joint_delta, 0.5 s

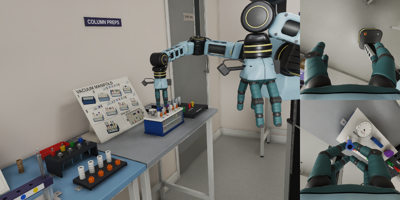R joints 106 32 -109 86 -77 81 -45, 531 -149 156, 2 -3 -100, 10 -99 3, 8, tips 18 -12 130, 19 12 131, -19 5 129, -19 -6 128. L joints 111 104 -82 127 -76 116 -65, 291 418 265, 0 0 -100, 0 -100 0, 112, tips 19 66 131, 19 -66 131, -19 -66 131, -19 66 131. Torso joints 731. Base. Camera 510 972 451, 7 -97 -23, -99 -5 -9

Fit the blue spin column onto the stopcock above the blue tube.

R486500494502490485503492t500512495i500481491m500489495r500510495 B500500500
